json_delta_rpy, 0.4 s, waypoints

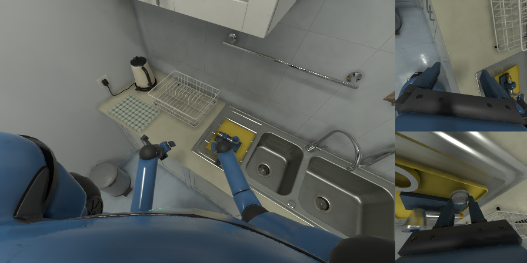R 561 -20 895, 52 11 -85, -22 98 0, 34. L 435 257 983, 51 0 -86, 60 -72 35, 94. Base. Camera 99 13 1757, 53 10 -84, 19 -98 0

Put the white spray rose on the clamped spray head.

{"right": {"position": {"x": 12.8, "y": -29.0, "z": 60.6}, "rotation": {"roll": 0.3, "pitch": 0.0, "yaw": -0.3}, "grip": 0.33}, "left": {"position": {"x": -0.3, "y": -0.1, "z": 0.5}}, "base": {"forward": 0.3, "left": 0.4, "turn_left": 0.0}}
